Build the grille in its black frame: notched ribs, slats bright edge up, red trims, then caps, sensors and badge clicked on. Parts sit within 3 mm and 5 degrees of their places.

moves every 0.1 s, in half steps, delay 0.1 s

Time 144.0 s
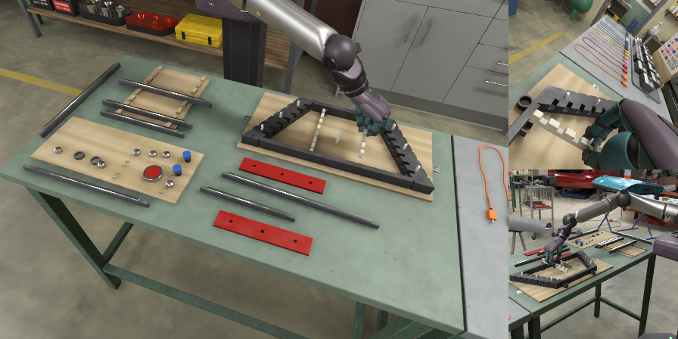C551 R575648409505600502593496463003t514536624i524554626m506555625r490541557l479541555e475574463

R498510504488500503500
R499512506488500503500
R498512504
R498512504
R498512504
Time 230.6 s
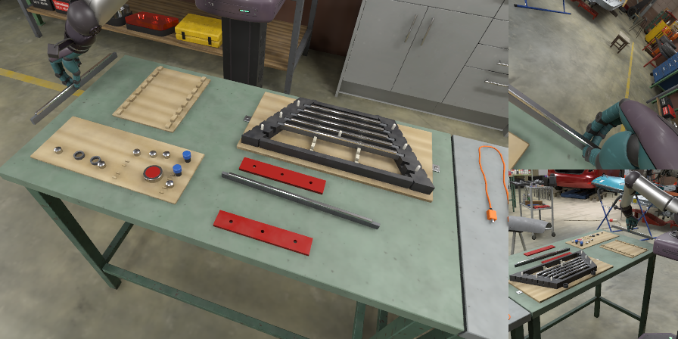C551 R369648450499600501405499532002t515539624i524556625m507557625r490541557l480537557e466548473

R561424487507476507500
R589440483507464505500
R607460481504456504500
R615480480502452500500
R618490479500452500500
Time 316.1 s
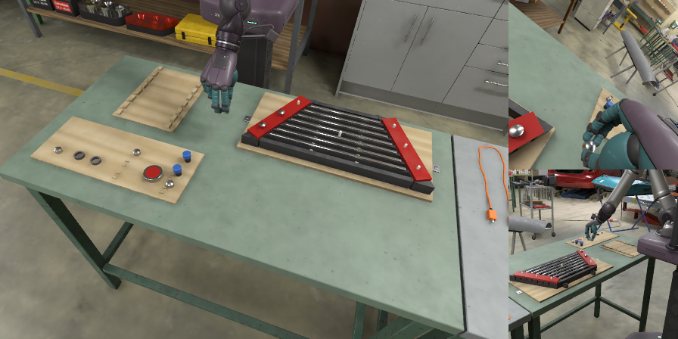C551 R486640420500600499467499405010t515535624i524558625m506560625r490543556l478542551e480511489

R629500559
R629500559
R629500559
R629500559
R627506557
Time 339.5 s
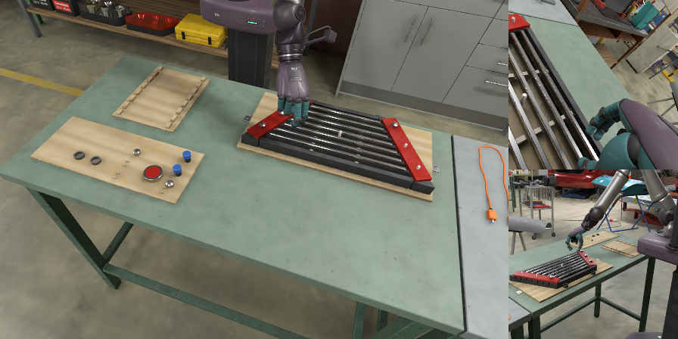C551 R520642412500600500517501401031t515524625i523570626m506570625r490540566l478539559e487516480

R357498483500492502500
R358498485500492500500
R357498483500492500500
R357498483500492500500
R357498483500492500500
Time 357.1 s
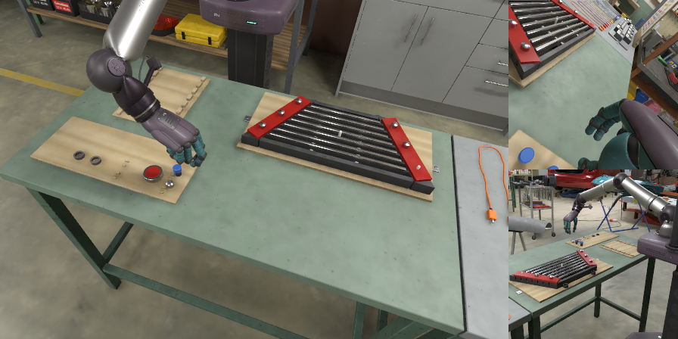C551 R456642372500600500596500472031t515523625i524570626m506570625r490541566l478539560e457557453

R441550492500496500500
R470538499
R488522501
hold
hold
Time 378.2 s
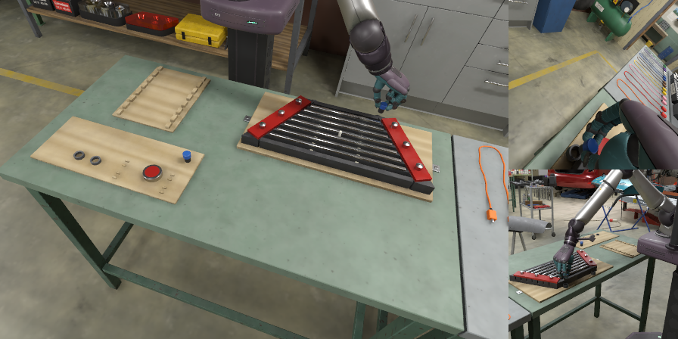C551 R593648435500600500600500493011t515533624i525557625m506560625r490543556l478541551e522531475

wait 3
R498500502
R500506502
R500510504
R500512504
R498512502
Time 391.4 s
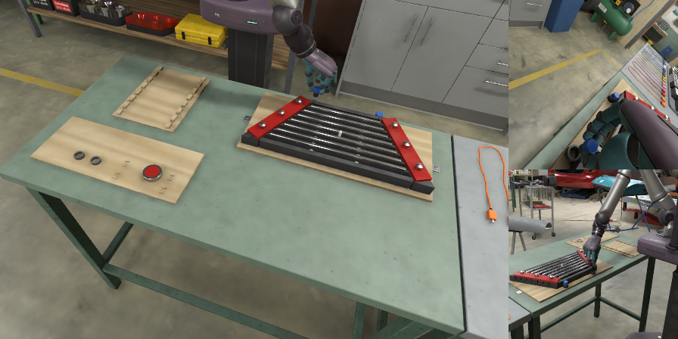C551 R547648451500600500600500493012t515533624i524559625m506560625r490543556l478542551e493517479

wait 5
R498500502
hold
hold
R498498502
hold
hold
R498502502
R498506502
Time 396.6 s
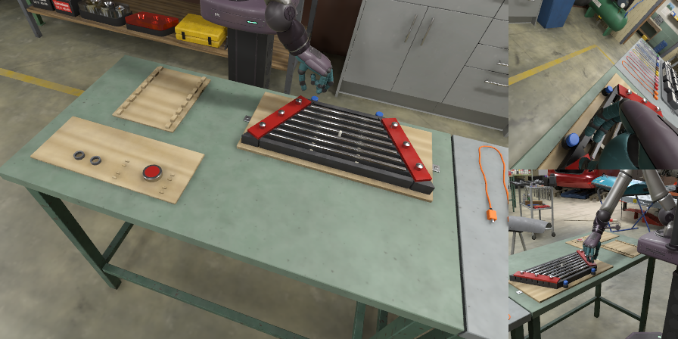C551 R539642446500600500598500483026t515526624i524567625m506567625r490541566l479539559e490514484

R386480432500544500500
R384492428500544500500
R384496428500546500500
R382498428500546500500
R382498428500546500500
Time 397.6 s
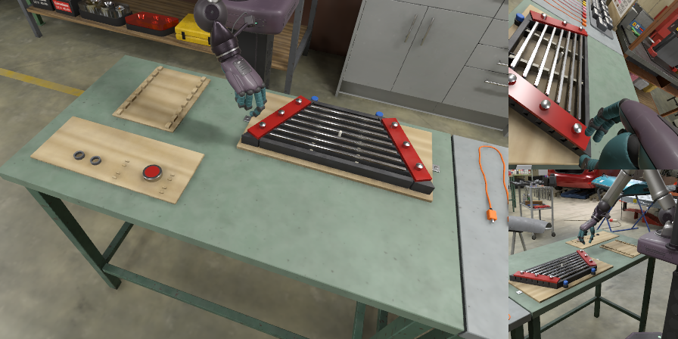C551 R491640415500600500568500427025t515527624i524567625m506567625r490541566l479539559e478515481

R382498428498544500500
R382498428498544500500
R382496428498546500500
R382498428500546500500
R382498428500546500500
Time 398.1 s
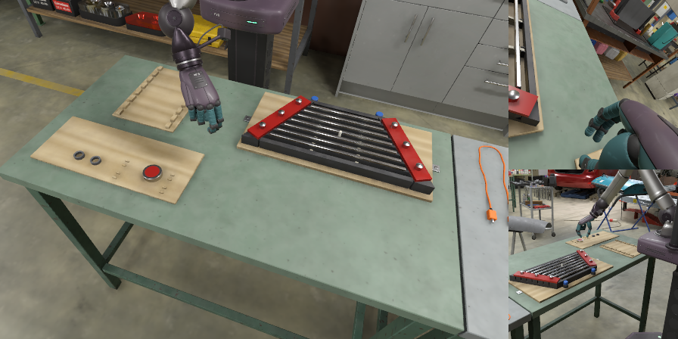C551 R467640399500600500542500409025t515527624i524567625m506567625r490541566l479539559e474521475

R382500428498546502500
R384502428498544502500
R388514431498542502500
R395528437498540500500
R416542451498532500500e477560454
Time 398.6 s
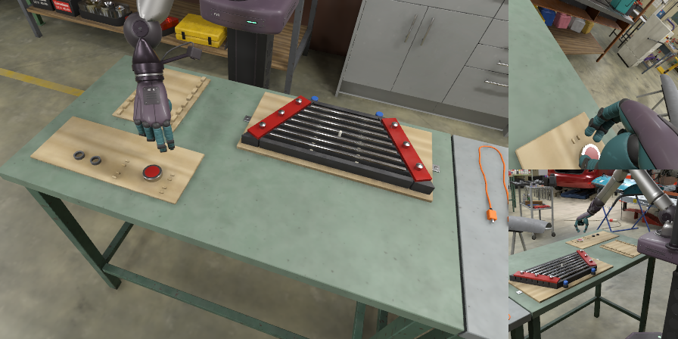C551 R444642384500600500512500401025t515527624i524567625m506567625r490541566l479539559e472530465

R444548468498522500500e474552465
R470540483e479536476
R487524493e489522487
Re495510494
R498504502500502500500
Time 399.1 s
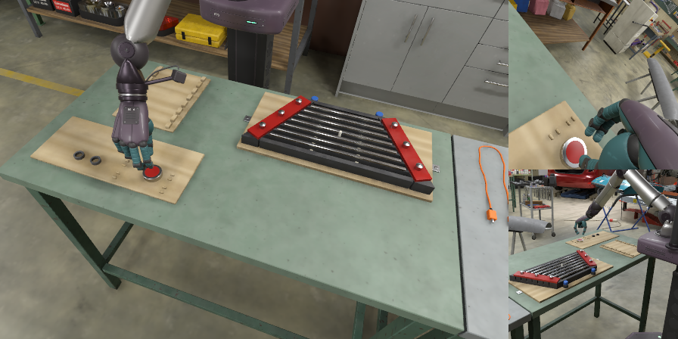C551 R437649379500600500502500400025t515527624i524567625m506567625r490541566l479539559e469537461

hold
hold
hold
R500502502t500492500i500508500m500508500
R500508502t500482500i500517500m500518500
R500512502i500516500
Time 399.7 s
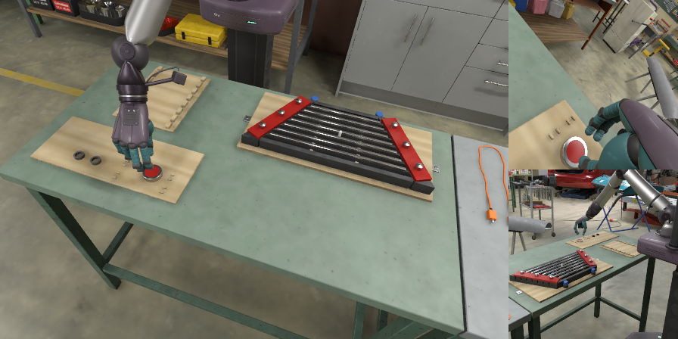C551 R437650379500600500501500400040t515520624i524575625m506575625r490541566l479539559e469538460

R498514502
R500514502
R500514502
R500514502
R500514502
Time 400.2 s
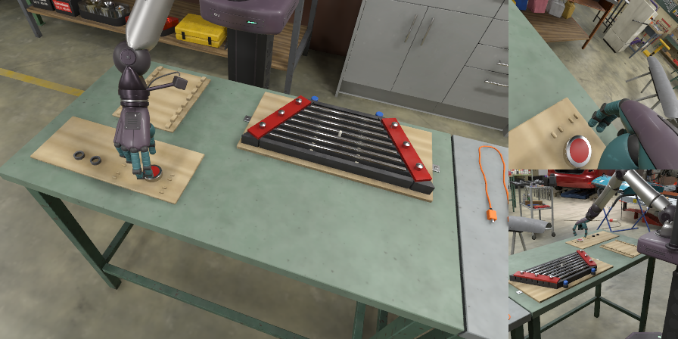C551 R437653379500600500501500400061t515509624i524584625m506585625r490541566l479539559e468540459

R500514502
R500514502
R500514502
R500512502500498502500
R500512502
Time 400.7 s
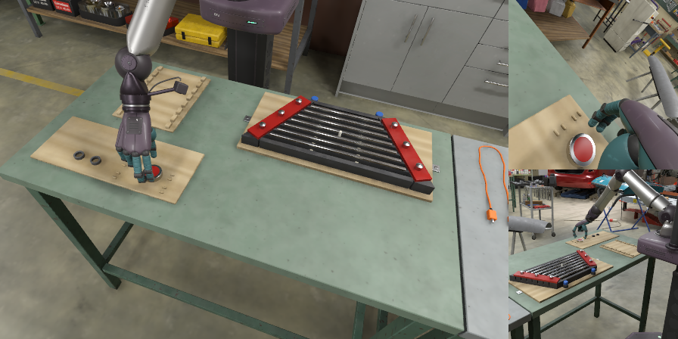C551 R437656379500600500501500400061t515509624i524584625m506585625r490541566l479539559e467541458

R500514502
R500514502
R500514502
R500514502
R498514502
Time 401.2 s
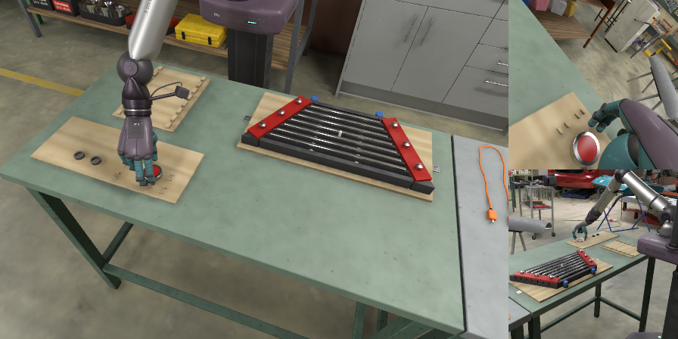C551 R437660379499600500502500400061t515509624i524584625m506585625r490541566l479539559e466543457

hold
hold
hold
R500500504
hold
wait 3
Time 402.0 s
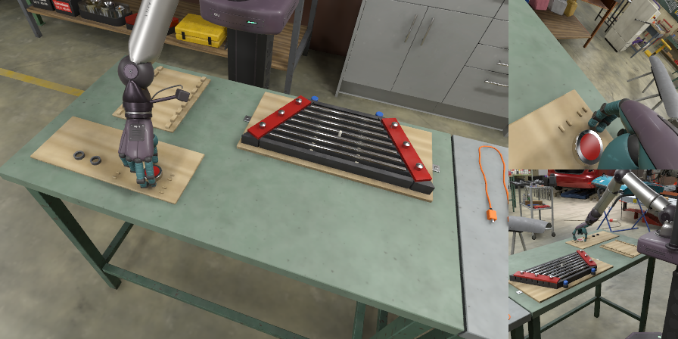C551 R437661379499600500502500400061t515509624i524584625m506585625r490541566l479539559e465544457

hold
R500498502
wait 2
R500498502500500498500t500507500i500495500m500495500
R502498502
Ri500495500m500495500
Rt500504500i500495500m500495500
Rt500503500i500495500m500495500
Rt500503500i500495500m500495500
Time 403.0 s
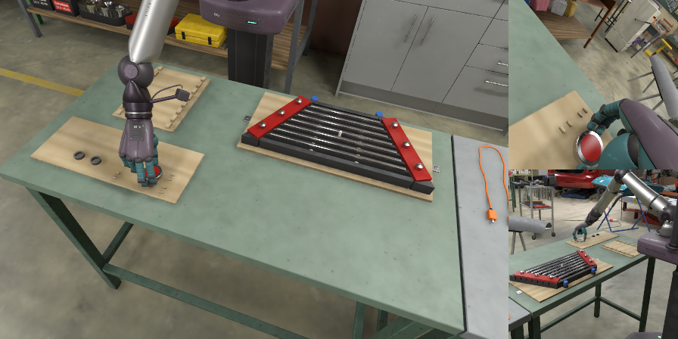C551 R437661379500600500502500400045t515517624i524576625m506577625r490541566l479539559e465544457

Rt500504500i500495500m500499500
Rt500499500i500495500m500501500
Rt500504500i499498500m500498500
Rt501511499i499496499m500494499r500500498l500500498
R498488504t501518497i499494498m500491498r500500497l501500497
R498472504t501518497i499492498e501484510
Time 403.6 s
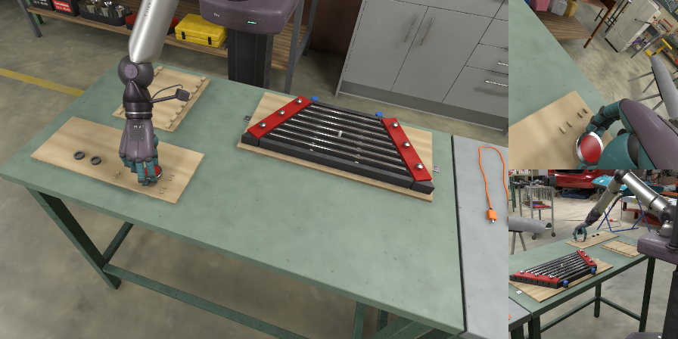C551 R437661379500600500502500400042t515517624i524574625m506575625r490541565l478539558e465544457

R500444504t501518497i499491499m500491498r500500497l501501498e514468517
R504414504r500500497l500500498
R525402509l500500498
R560408518i499491498r500500497l500500498
R593430526
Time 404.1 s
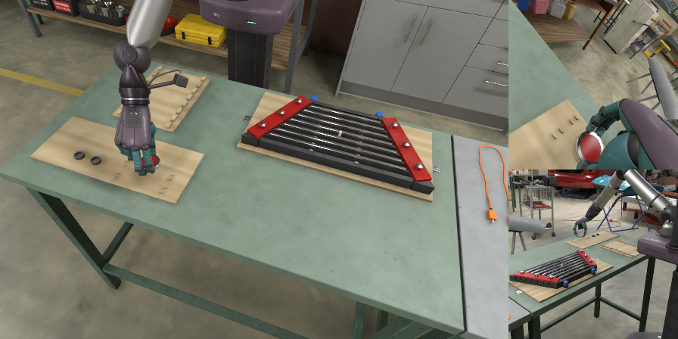C551 R439647380500600500502500400041t515518624i524573626m506575625r490540560l479540554e472534463

R616454532r500501497l500501498
R626476535
R632488534
R633496536500500500500t501518496r499501499l500501499e544466534
R633498536
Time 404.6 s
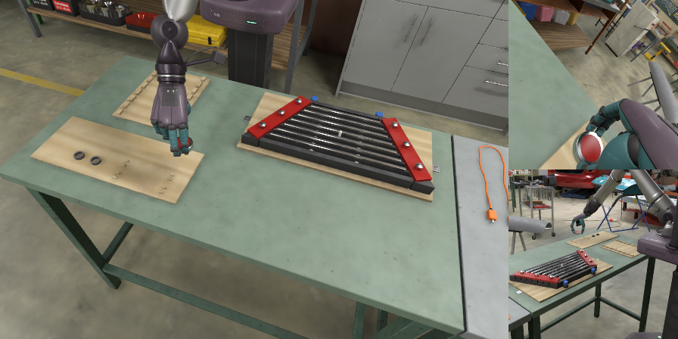C551 R464640386500600500502500400041t515518624i524573625m506575625r490541557l479541552e484524471

R633498538
R635498538r500501499
R635498536
R635500536
R631500536
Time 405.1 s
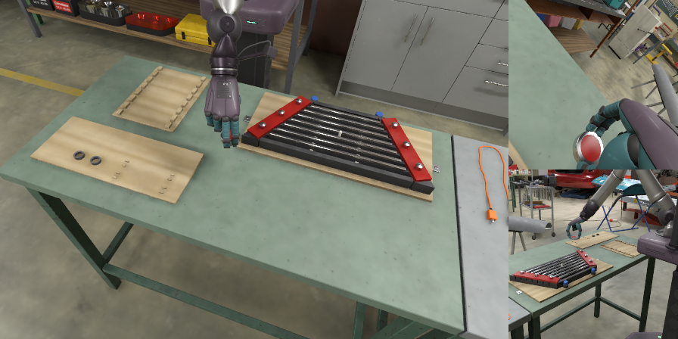C551 R491639393500600500502500400041t515518624i524573625m506575625r490543556l478542551e495519477

R624500535e536492518
R620500535e520492514
R623500537e517496512
R631500540e532500513
R635498538e539504512
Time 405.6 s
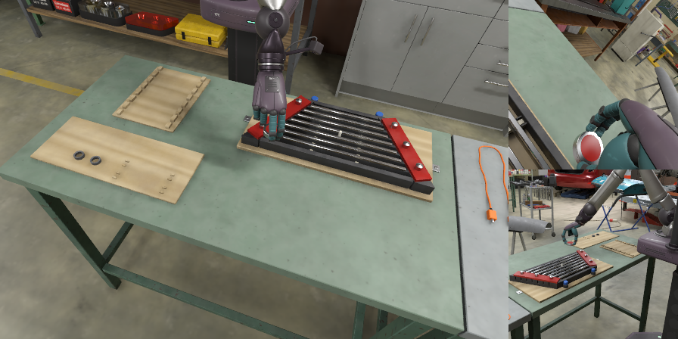C551 R517640399500600500502500400041t515518624i524573625m506575625r490543556l478542551e503518481

R635498538e549506511
R635500536e553510508
R631504536e555516506
R626510535e554522500
R612520532e554526496
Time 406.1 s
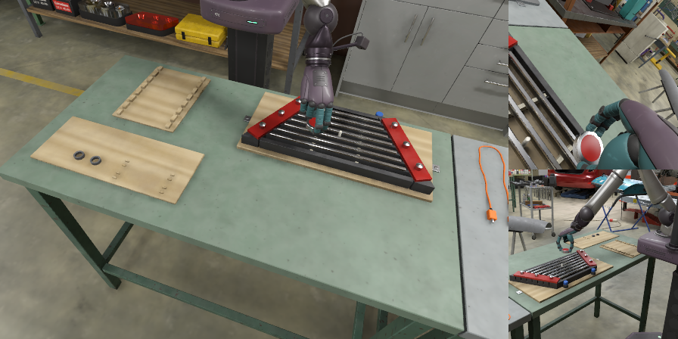C551 R545640407500600500502500400041t515518624i524573625m506575625r490543556l478542551e513520483

R585528523e550530493
R552532517e541528492
R525524509e527520493
Re514510497
hold
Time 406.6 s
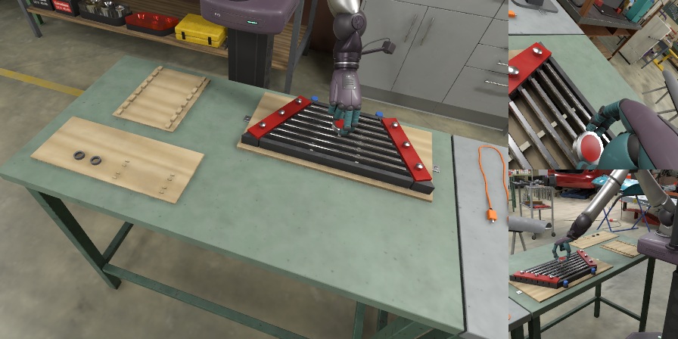C551 R559645411500600500502500400041t515518624i524573625m506575625r490543556l478542551e521525481

hold
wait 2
R500504502
R500508502
R500512502
R500512502
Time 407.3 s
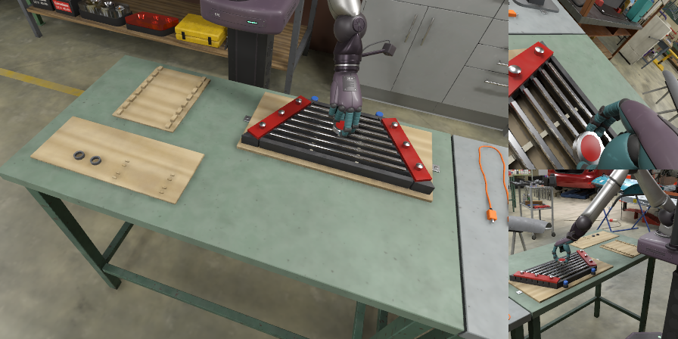C551 R559647411500600500502500400041t515518624i524573625m506575625r490543556l478542551e522526481

R500512504
R498512504
R498514502
R498512502
hold
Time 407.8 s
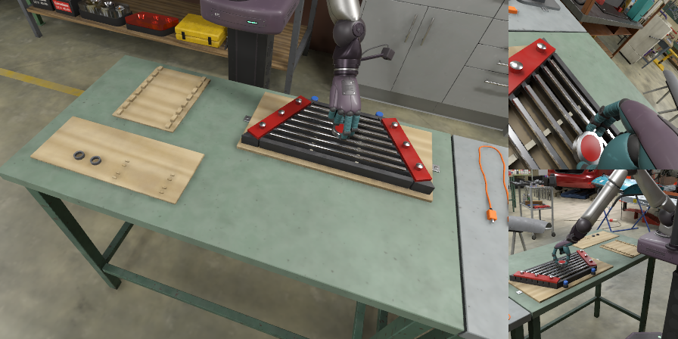C551 R560650411500600500502500400041t515518624i524573625m506575625r490543556l478542551e524527481

hold
hold
Rt501514498i499493499m500493498
Rt500505499i500497499m500497499
Rt500499500i500501500m500501500
Rt500497500i500503500m500503500
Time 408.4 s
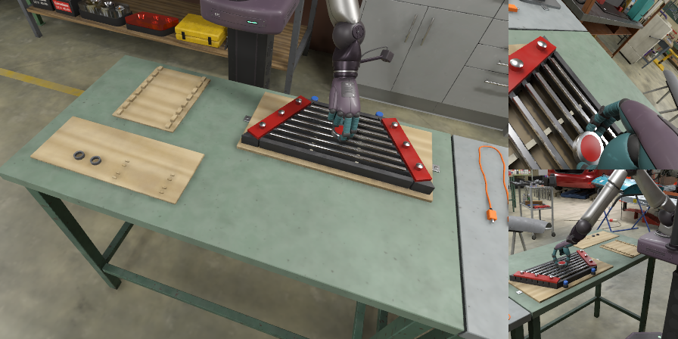C551 R560650411500600500502500400043t515517624i524574625m506575625r490543556l478542551e524528481

Rt500496500i500505500m500505500
Rt500493500i500509500m500508500r500499504l500499503
Rt500495500m500506500
Ri500504500m500503500r500497505l501497504
Rr500499505l501498503
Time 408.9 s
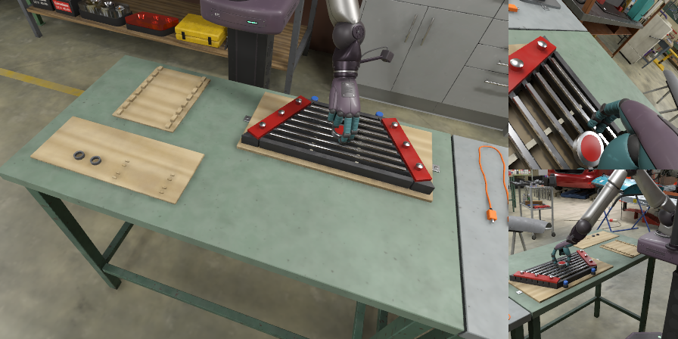C551 R560651411500600500502500400058t515510624i524583625m506583625r490541560l478540555e524528481

R498488504r500499505l501499503
R497476506r500501503
R494474517t500501500r500500502l500500502
R491480527l500500502
R490488535r500500501
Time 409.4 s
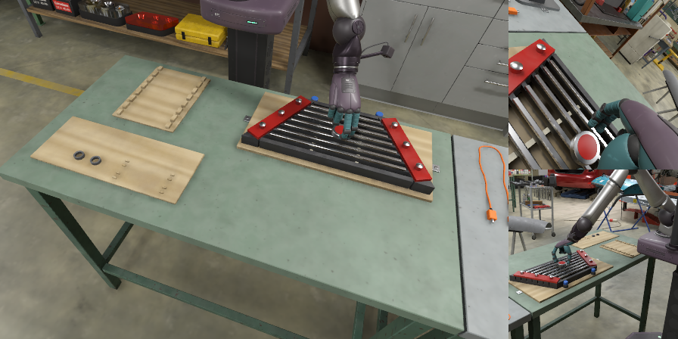C551 R559647412500600500502500400058t515510624i524583625m506583625r490540565l479539558e523525483

R488496539
R488502537
R490508535
R491518525
R496528515
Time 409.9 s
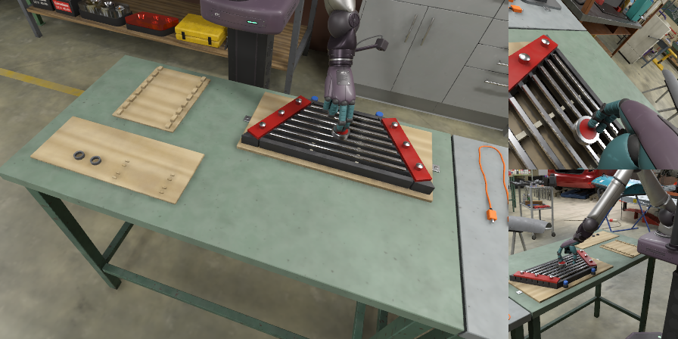C551 R557648419500600499502499400058t515511624i524583625m506584625r490540566l479539559e524523487

R497534508m500499500
R497538508
R497538508i499500500
Ri499500501m500499501
hold
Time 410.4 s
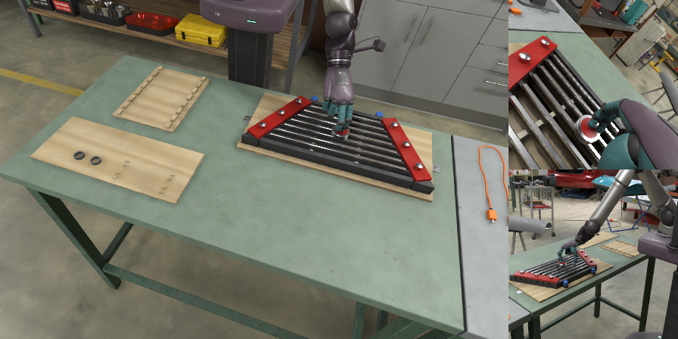C551 R557649419501600495501495400057t515511624i524582624m506583624r490540566l479539559e528524488

Rm501499502
hold
Ri500501501m501500502
R495524509t500492500i500511501m502509502
R495502509i500513501m502511502
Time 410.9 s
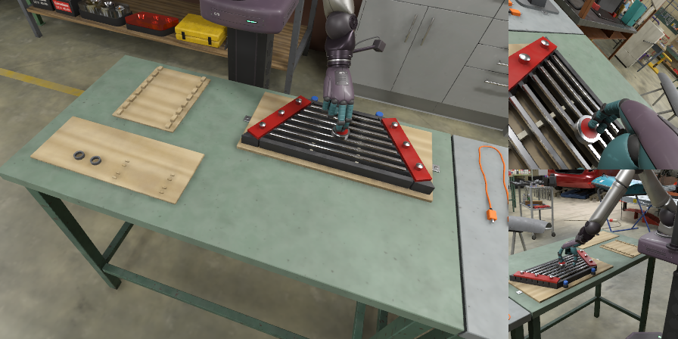C551 R557649419501600495502495400058t515509624i524582625m506583625r490540566l479539559e528524488

R497470510i500514500m502511502
R504432516i500512500m502510502
R512400535i500500499m500504500
R519392564i500496500m499498499
R527400586i500495500m499496499
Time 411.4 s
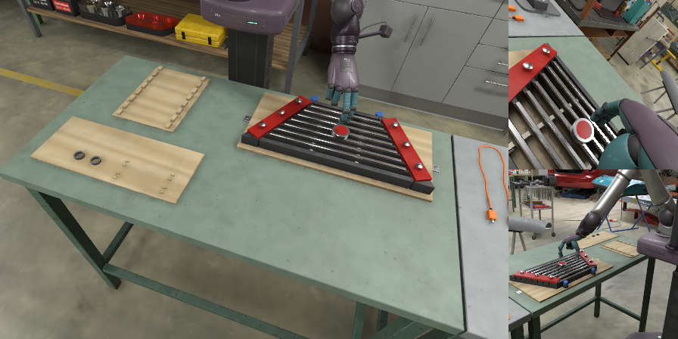C551 R559636424500600499502499400076t515503624i523593625m507594626r490540566l479539559e517515493

R532412593m499497499
R532426589
R524440574
R518458554
R509476531
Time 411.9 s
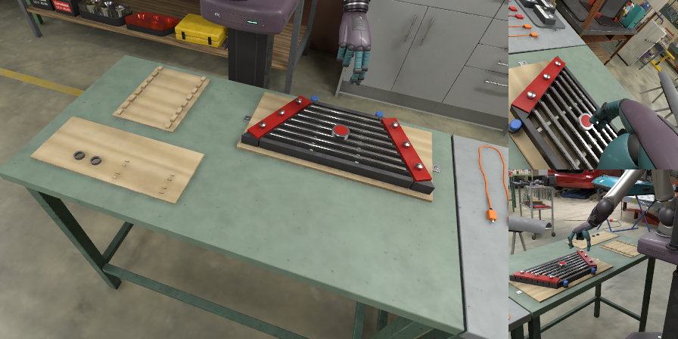C551 R565621440500600499502499400073t515503624i524591626m506591625r490540566l479539559e509508505

hold
hold
hold
hold
hold
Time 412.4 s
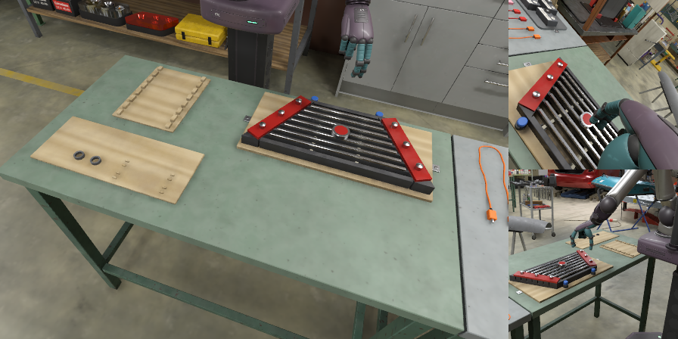C551 R565620442500600500502500400073t515503624i524591626m506591625r490540566l479539559e509507506

hold
hold
R498500500
hold
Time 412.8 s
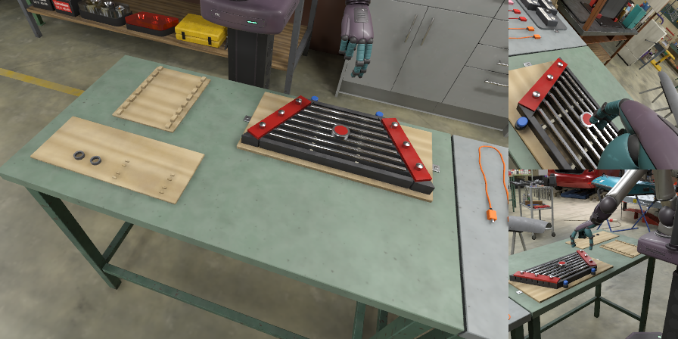C551 R565620442500600500502500400073t515503624i524591626m506591625r490540566l479539559e509507506

hold
hold
hold
hold
R498498502
done
